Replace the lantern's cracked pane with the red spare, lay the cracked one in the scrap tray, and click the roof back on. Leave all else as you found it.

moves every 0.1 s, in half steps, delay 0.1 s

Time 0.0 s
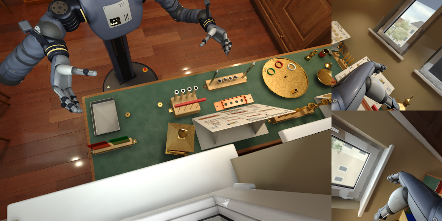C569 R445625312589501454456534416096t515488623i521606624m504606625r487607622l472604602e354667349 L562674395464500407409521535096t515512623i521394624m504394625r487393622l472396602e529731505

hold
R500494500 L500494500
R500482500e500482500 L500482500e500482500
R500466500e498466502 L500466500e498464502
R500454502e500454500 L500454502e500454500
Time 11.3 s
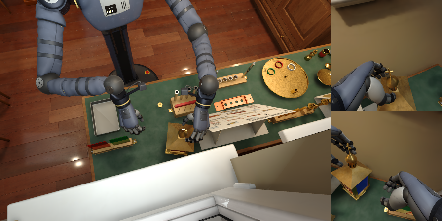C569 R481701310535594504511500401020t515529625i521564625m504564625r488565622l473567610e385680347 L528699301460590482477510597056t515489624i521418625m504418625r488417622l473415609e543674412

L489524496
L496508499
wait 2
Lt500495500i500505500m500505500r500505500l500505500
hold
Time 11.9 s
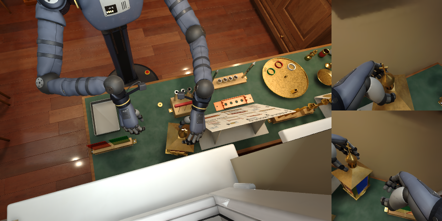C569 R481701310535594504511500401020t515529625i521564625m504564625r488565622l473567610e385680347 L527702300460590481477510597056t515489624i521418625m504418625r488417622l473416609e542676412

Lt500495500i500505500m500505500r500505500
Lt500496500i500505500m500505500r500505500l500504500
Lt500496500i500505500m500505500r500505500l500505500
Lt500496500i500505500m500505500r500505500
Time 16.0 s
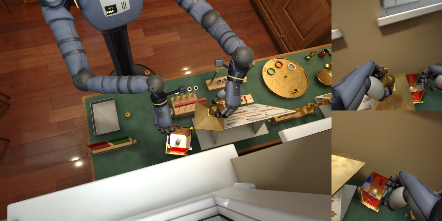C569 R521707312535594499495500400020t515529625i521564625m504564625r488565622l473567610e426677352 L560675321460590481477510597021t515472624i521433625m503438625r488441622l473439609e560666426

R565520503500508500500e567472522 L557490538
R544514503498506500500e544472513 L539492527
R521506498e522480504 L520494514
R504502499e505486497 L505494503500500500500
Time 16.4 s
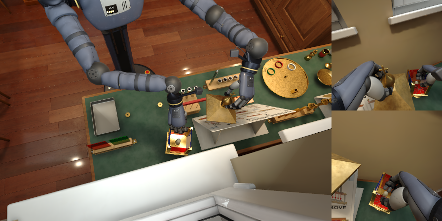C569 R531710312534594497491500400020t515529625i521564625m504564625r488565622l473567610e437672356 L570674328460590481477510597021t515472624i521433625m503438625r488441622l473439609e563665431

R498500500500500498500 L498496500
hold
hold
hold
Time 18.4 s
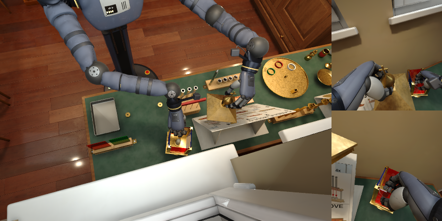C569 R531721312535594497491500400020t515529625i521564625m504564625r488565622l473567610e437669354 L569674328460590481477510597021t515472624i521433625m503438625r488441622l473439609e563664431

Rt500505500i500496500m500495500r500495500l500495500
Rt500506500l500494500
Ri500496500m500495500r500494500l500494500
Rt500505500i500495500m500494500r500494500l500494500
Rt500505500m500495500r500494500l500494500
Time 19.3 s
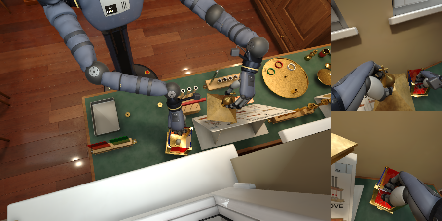C569 R531721312535594497491500400001t515538625i521554626m504553626r487553622l472554610e437669354 L569674328460590481477510597021t515472624i521433625m503438625r488441622l473439609e563664431

Rt501512496i500497498m500497498r500497499l500497500
Rt502520492i499493496m500495496r501496498
Rt503525489i499490495m501493496l501497499
R500496502m501493496
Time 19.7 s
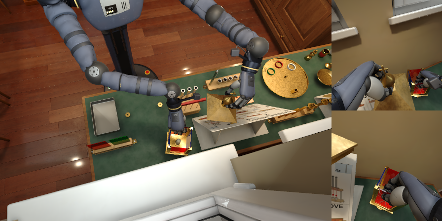C569 R531721312535594497491500400000t515540625i521553625m504553626r487552622l472552610e437669354 L569674328460590481477510597021t515472624i521433625m503438625r488441622l473439609e563664431

R498482502e500486492
R500462502t502523490e497474487
R500446502e497464485
R498436502e497464485
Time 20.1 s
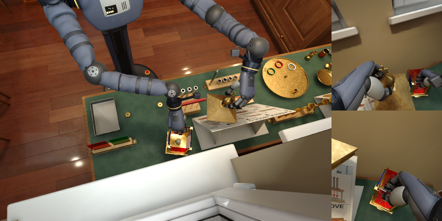C569 R531716312535594497491500400000t515540624i521553625m504553626r488553622l472551610e436664351 L569674327460590481477510597021t515472624i521433625m503438625r488441622l473439609e563664431

R498424502e499462485
R498414502e499462487
R500406502e500458490
R500404502e504450491
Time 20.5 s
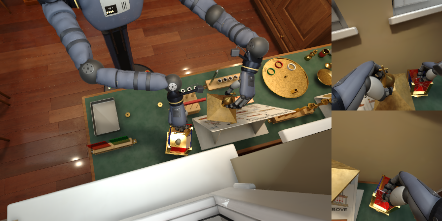C569 R531700312535594497491500400000t515540624i521553625m504553625r488553622l472551610e435656349 L569674327460590481477510597021t515472624i521433625m503438625r488441622l473439609e563664431

R500404502 Lt502485496i500509498
R500410502
R500428502
R498448502
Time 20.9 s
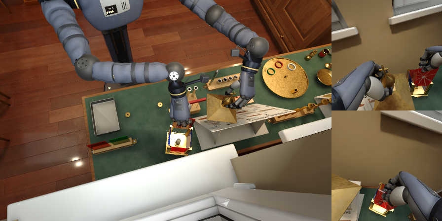C569 R531681312535593497491500400000t515540624i521553625m504553625r488553622l472551610e436647348 L569674328460590481477510597021t515472624i521433625m503438625r488441622l473439609e563664431

R498470502
hold
L500498500
hold
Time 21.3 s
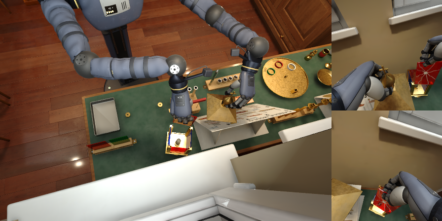C569 R531676312535594497491500400000t515541624i521554625m504552625r488551622l473550609e437645348 L569674328460590481477510597021t515472624i521433625m503438625r488441622l473439609e563664431

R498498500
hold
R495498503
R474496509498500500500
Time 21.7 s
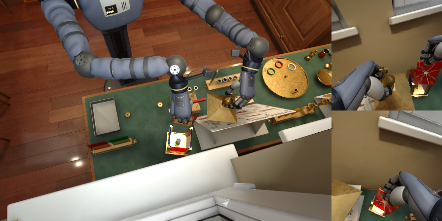C569 R531676312535594497491500400000t515541624i521554625m504552625r488551622l473550609e436645348 L569674327460590481477510597021t515472624i521433625m503438625r488441622l473439609e563664430

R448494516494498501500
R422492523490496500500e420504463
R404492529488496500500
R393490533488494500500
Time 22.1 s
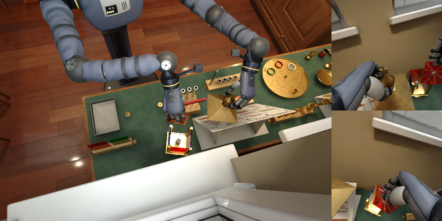C569 R519675315536593492492494400000t515541624i521554625m504552625r488551621l473549609e421647341 L570674327460590481477510597021t515472624i521433625m503438625r488441622l473439609e563665430

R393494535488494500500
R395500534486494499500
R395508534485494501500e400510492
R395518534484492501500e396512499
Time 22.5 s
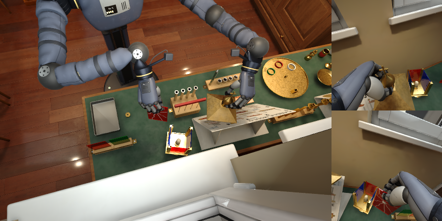C569 R496674322537591483496484401000t515541624i521554625m504552625r488551621l473549609e399650337 L569674327460590481477510597021t515472624i521433625m503438625r488441622l473439609e563664430

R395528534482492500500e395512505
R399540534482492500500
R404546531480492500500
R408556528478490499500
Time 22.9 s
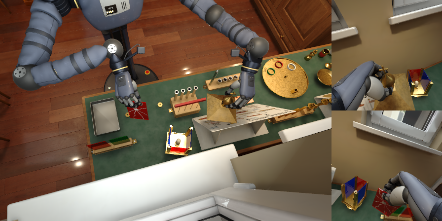C569 R474681328539588473502470405000t515541624i521554625m504552625r488551621l473549609e376654339 L569674327460590481477510597021t515472624i521433625m503438625r488441622l473439609e563664430

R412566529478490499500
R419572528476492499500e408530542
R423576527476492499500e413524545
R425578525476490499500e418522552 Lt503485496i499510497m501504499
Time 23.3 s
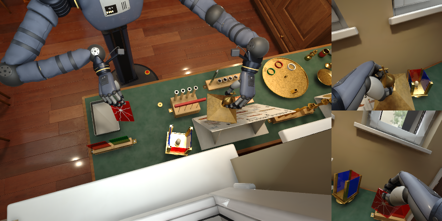C569 R456695334542582460508453412000t516541624i521555625m504552625r488550621l473549609e356660348 L569674327460590481477510597021t515472624i521433625m503438625r488441622l473439609e563664430

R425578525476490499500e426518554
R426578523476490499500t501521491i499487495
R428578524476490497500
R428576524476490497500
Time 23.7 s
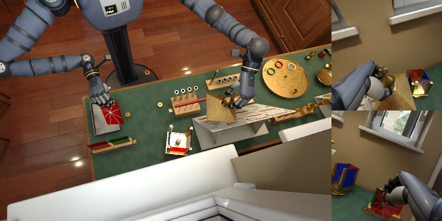C569 R440712338546573450513438422000t516541624i520555625m504552625r488550621l473549609e342664360 L569674327460590481477510597021t516472624i521434625m504439625r488441622l473439609e563664430

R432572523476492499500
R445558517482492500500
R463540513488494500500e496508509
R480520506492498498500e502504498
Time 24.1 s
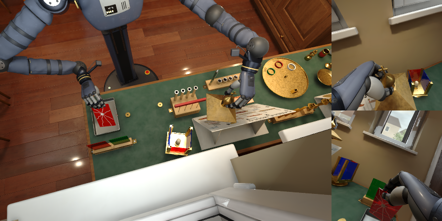C569 R427726342550565443517428433000t516542624i520555626m504552625r488550621l473549609e338666365 L569674327460590481477510597021t516472624i521434625m504439625r488441622l473439609e563664430

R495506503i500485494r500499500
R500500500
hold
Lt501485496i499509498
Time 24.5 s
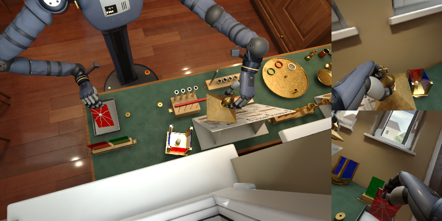C569 R426728343551563441517426435000t516542624i521555626m504552625r488550622l473549609e338667364 L569674327460590481477510597021t516472624i521434625m504439625r488441622l473439609e563664430

hold
R500502502
R499518506498500500500
R498534510496500499500
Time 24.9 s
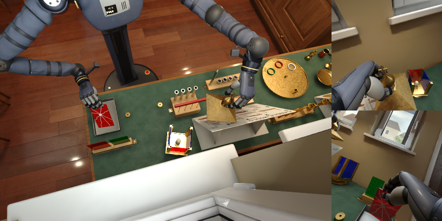C569 R426728343551563441517426435000t516542624i521555626m504552625r488550622l473549609e339668364 L569674327460590481477510597021t516472624i520434625m504439625r488441622l473439609e563664430

R496544511494500499500
R496544509494500499500
R498540502496500499500
R501532496498500500500
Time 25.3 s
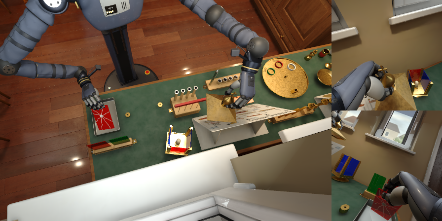C569 R425737345551560439516423438000t516541624i521554626m504552625r488550622l473549609e343675364 L569674327460590481477510597021t516472624i520434625m504439625r488441622l473439609e563664430

R501518496498500500500 Lt500485496
Rt500522491i499488495m500494498
hold
hold
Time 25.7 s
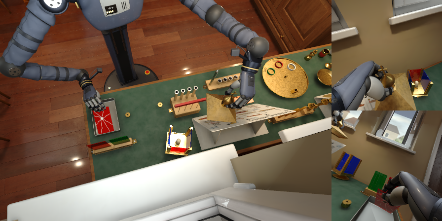C569 R425740344551559438516422439000t515540624i521553625m504552625r488551622l473550609e344677364 L569674328460590481477510597021t515472624i520434625m504439625r488441622l473439609e563664430

R500502498506500501500t500512496i500494498m500497499r500499499
R500500498512498502500t501500500i501500500m500500499r500499500
R499498496514500503500t500499500i500502500m500502500r500501500l500501500
R500500498514500503500t500498500i500503500m500503500r500503500l499502500
